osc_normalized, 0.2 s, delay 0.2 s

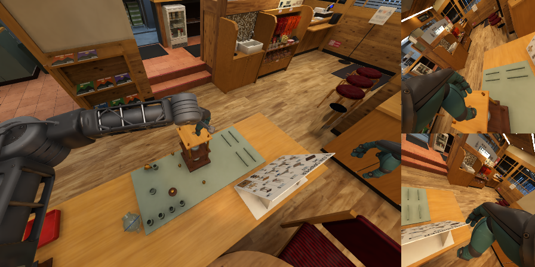R 536 -458 411, 0 0 -100, 99 -11 0, 62, tips 15 8 125, 23 85 126, 6 85 126, -10 41 66. L 594 94 378, 3 9 -100, -97 23 -1, 35, tips 15 -22 124, 24 -72 125, 6 -72 125, -10 -40 66. Head 13 52. Camera 234 16 815, 61 13 -78, 22 -98 0

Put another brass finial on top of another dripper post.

[0.000, 0.000, 0.000, 0.000, 0.000, 0.000, -0.29, 0.000, 0.000, 0.000, 0.000, 0.000, 0.000, 0.000, 0.000, 0.000, 0.000, 0.000, 0.000, -0.156, -0.049, -0.253, 0.001, -0.001, -0.069, 0.26, 0.000, 0.000, 0.000, 0.000, 0.000, 0.000, 0.000, 0.000, 0.000, 0.000, 0.000, 0.000, 0.000, 0.000]
